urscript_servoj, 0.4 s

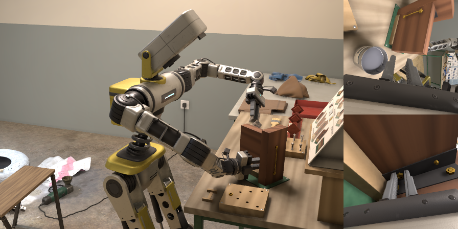R joints 70 1 -124 85 -45 -55 -129, 455 180 890, 66 75 -4, 15 -8 99, 16. L joints 98 102 -104 97 138 -78 -24, 336 406 1007, 21 -74 -64, -29 -67 68, 24. Torso joints 427. Base. Camera 880 -1400 1667, -45 83 -33, 88 47 0
servoj([1.2214, 0.0159, -2.1711, 1.4821, -0.7913, -0.9584, -2.2596]) # right
rq_move(218) # right
servoj([1.7133, 1.7781, -1.8136, 1.6952, 2.4115, -1.3563, -0.4253]) # left
rq_move(199) # left
set_torso([0.427])
set_base([0.000, 0.000, 0.0000])

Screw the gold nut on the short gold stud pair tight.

servoj([1.2005, 0.1224, -2.0011, 1.5535, -0.6485, -0.6915, -1.8944]) # right
rq_move(236) # right
servoj([1.7138, 1.7782, -1.8127, 1.6949, 2.4116, -1.3572, -0.4243]) # left
